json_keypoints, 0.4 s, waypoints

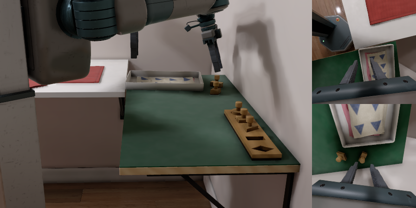R 771 -58 83, 16 -25 -96, 84 55 0, 48. L 472 137 147, 0 0 -100, 67 74 0, 48. Base. Camera -432 -1085 466, 60 72 -33, 77 -64 1
{"right": {"points": [751.9, -28.4, 197.3, 742.7, -76.8, 82.7, 799.9, -39.4, 82.6]}, "left": {"points": [472.3, 136.8, 267.1, 495.1, 162.2, 147.2, 449.6, 111.9, 147.1]}, "base": [0.0, 0.0, 0.000]}

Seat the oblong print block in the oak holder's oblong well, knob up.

{"right": {"points": [744.9, -32.4, 156.8, 735.4, -80.9, 42.3, 792.6, -43.6, 42.1]}, "left": {"points": [472.3, 136.9, 267.1, 495.1, 162.3, 147.2, 449.6, 112.0, 147.0]}}
